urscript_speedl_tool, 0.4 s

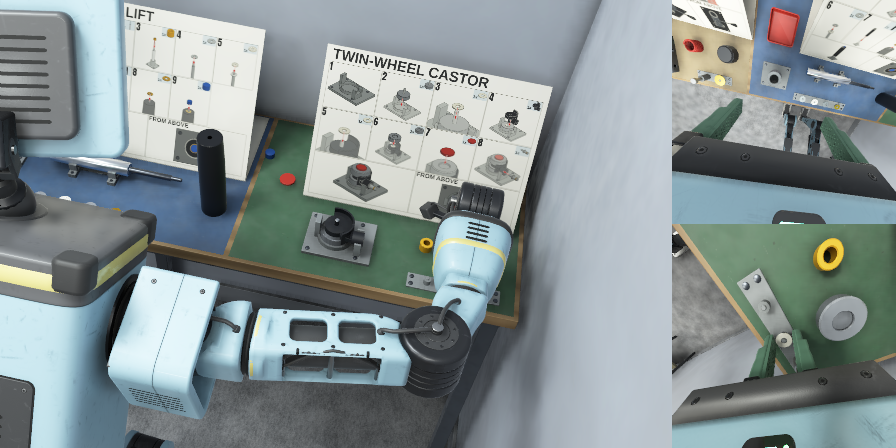R 310 1149 829, 1 100 0, 44 0 90, 24. L -551 858 1076, 0 100 0, 98 0 -19, 110. Base. Camera 1175, 6 77 64, 100 -8 0

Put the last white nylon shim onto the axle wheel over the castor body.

speedl(in_tool([0.000, 0.000, -0.011, 0.00, 0.00, 0.00]), a=5) # right
rq_move(214) # right
speedl(in_tool([0.000, 0.000, 0.000, 0.00, 0.00, 0.00]), a=5) # left
rq_move(0) # left
set_base([0.000, 0.000, 0.000])
